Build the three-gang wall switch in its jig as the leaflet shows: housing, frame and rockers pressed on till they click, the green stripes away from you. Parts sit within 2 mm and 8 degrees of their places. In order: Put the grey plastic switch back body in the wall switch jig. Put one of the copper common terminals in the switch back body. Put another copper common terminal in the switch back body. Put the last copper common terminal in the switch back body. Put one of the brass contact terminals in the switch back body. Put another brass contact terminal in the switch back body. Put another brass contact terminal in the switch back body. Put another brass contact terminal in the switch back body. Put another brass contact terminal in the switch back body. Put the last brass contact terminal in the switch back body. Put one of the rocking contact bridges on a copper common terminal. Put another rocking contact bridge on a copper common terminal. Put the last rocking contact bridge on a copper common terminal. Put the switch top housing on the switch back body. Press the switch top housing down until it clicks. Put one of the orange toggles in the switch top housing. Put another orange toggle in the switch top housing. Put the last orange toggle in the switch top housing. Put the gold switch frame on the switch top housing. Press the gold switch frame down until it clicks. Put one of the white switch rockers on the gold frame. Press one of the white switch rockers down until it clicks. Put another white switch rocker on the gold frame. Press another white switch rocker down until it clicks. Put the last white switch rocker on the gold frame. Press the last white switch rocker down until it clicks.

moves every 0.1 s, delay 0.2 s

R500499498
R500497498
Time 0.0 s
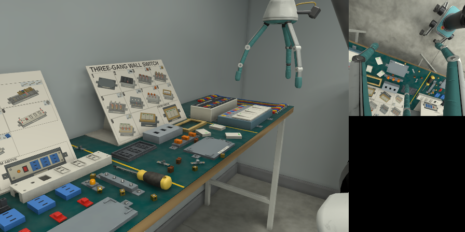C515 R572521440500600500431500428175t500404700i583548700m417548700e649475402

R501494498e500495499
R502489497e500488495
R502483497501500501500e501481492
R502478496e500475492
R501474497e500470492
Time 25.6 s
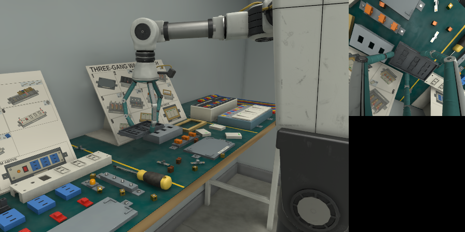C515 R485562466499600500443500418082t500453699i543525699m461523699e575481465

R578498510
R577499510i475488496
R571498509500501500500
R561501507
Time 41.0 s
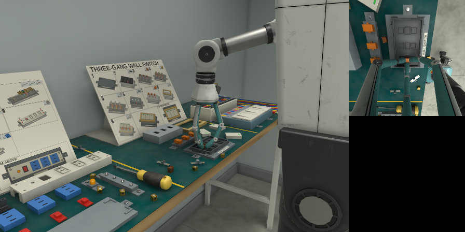C515 R527578459500600500541500409006t500491699i510507699m495503699e611477458

Rt500501500i500501500m500501500
Rt500499500i501501500m499501500
Rt500498500i501501500m499501500
Ri502500500m498501500
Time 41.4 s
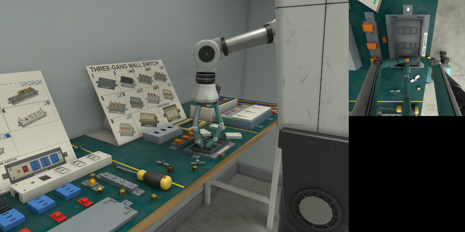C515 R527578459500600500541500409008t500490700i511508699m494504700e611477458

Rt500497500i502501500m498501500
Rt500494500i505502500m492504500
Rm492504500
Ri501500500
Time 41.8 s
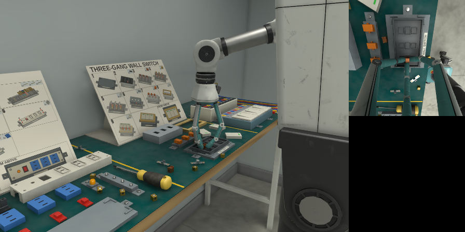C515 R527578459500600500541500409013t500487700i514509699m492505700e611477458

hold
Rm497502501
R500499498m496502501
R500497498
R500492498m495503501
R500488498
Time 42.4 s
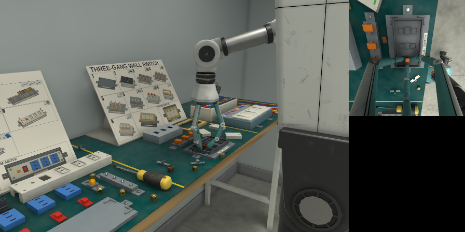C515 R527577459500600500541500409021t500482700i515509699m487508699e612476458

R500487499
R501490499m501499500
Rm502499500
R500496498
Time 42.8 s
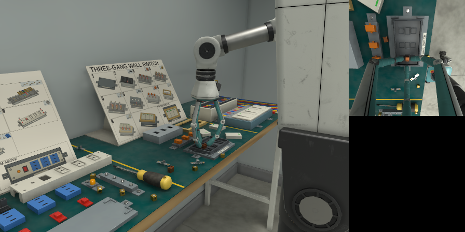C515 R527574459500600500541500409025t500482700i515509699m482510700e612475458

hold
hold
R500499499
hold
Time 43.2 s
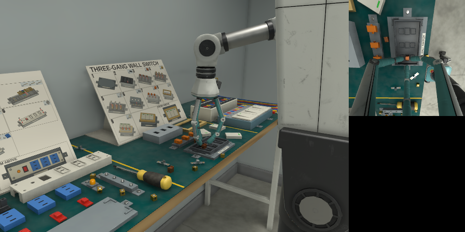C515 R527573459500600500541500409023t500482700i515509699m484509700e612475458

hold
R499492496t500497500i502501500m498501500
R496486492
R487484481
R477487469
R465492454
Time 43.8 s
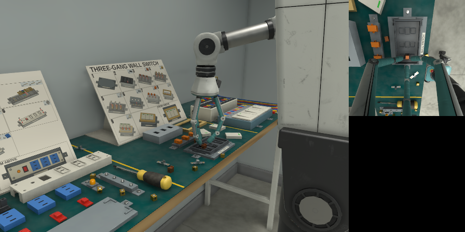C515 R526571458500600500541500409028t500480700i517510699m483510700e612475458

R458496444
R456498439
R458499441e446523507
R464500449e451519504
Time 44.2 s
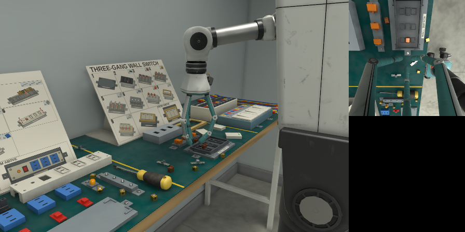C515 R515569443500600500541500409028t500480700i517511699m482510700e598482462

R471501459e460514502
R480504471
R489506482
R495505491
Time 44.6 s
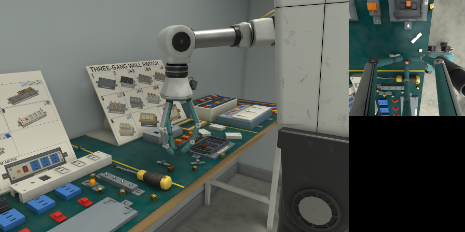C515 R503569427500600500541500409028t500480700i517511699m482510700e582488463

R498503496
hold
hold
hold
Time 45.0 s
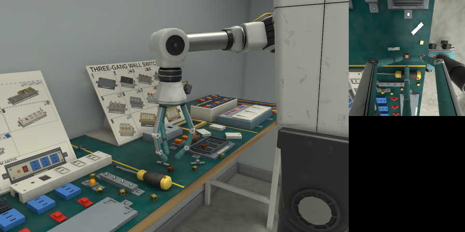C515 R501571424500600500541500409028t500480700i517511699m482510700e580490463

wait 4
R501506499
R501514499
R501520499
R500520499
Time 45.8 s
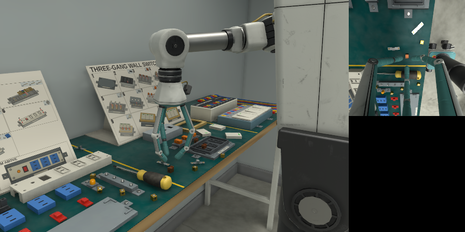C515 R501572424500600500541500409028t500480700i517511699m482510700e580490462

R500517499500500500500
R501513499
hold
R500502499
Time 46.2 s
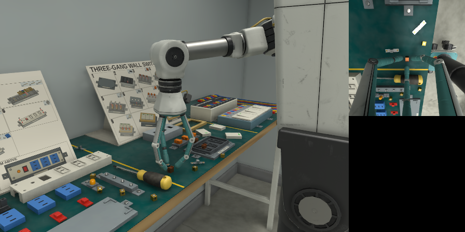C515 R501579424500600500541500409028t500480700i517511699m482510700e580493462

hold
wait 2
Rt500505500i496497500m505497500
hold
Rt500505500i496497500m505497500
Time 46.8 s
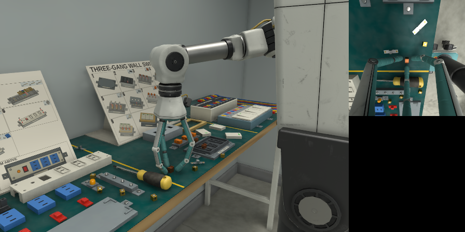C515 R501580424500600500541500409028t500480700i517510699m482510700e580493461

Rt500505500i496498500m505497500
Rt500505500i496498500m505497500
Rt500505500i496498500m505497500
Rt500501500i500499500m505497500
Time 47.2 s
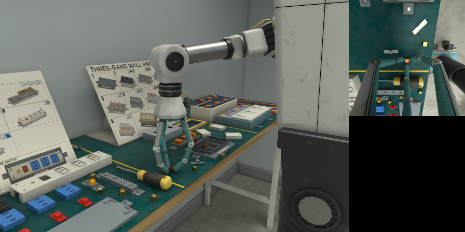C515 R501580424500600500541500409013t500487700i512507699m489506700e580493461

Rt500502499i499499499m501499499
Rt500506498i493496497m506496497
Rt500509497i489494496m509495496
hold
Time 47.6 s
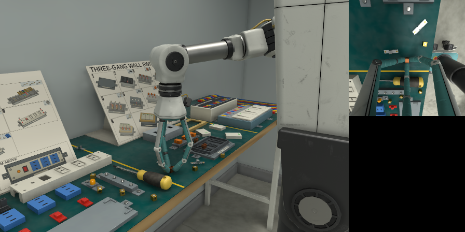C515 R501580424500600500541500409010t500489700i512507700m492505700e580493461

hold
R500489499i491493497
R501478499
R503469504
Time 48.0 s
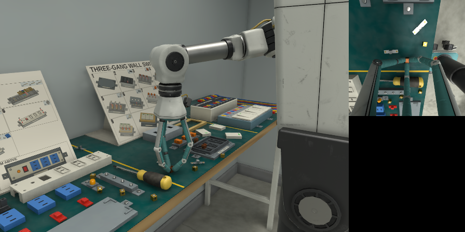C515 R501580424500600500541500409007t500490699i510507699m493504699e580493462

R508468509
R516474520
R524481530
R534490543500501499500i490492496
